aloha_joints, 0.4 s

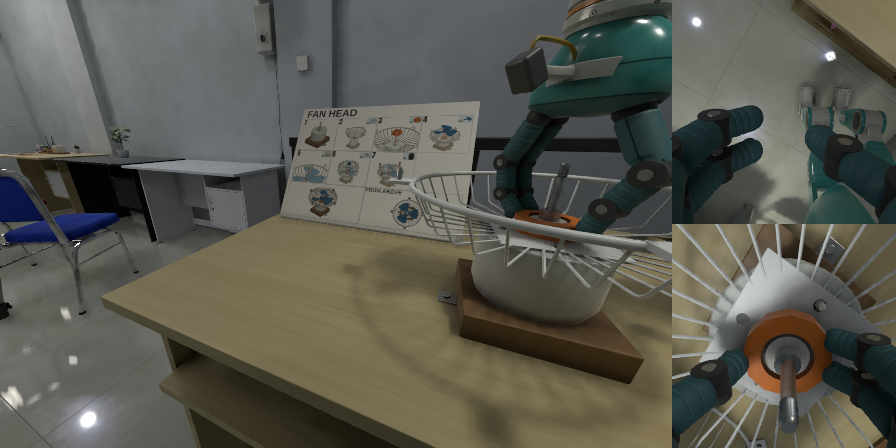R joints 95 89 -62 132 -82 87 -121, 386 -252 127, -1 0 -100, 99 14 -1, 45, tips 0 -31 145, 12 32 146, -12 31 146. L joints 122 94 -58 127 -57 104 -22, 351 254 294, 0 0 -100, 1 -100 0, 25, tips 0 22 145, 12 -21 146, -12 -21 146. Torso joints 387. Base. Camera 188 -11 196, 93 -11 -34, -12 -99 0
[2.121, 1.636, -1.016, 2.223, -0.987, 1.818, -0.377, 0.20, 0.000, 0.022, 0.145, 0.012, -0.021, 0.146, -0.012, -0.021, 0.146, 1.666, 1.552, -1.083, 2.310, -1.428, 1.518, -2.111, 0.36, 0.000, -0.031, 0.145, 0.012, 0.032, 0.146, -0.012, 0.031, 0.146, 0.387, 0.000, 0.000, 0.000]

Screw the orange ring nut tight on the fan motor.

[2.125, 1.637, -1.013, 2.221, -0.984, 1.822, -0.377, 0.20, 0.000, 0.021, 0.146, 0.012, -0.021, 0.146, -0.012, -0.021, 0.146, 1.702, 1.553, -1.116, 2.309, -1.418, 1.506, -1.183, 0.24, 0.000, -0.009, 0.138, 0.012, 0.015, 0.142, -0.012, 0.014, 0.143, 0.386, 0.000, 0.000, 0.000]
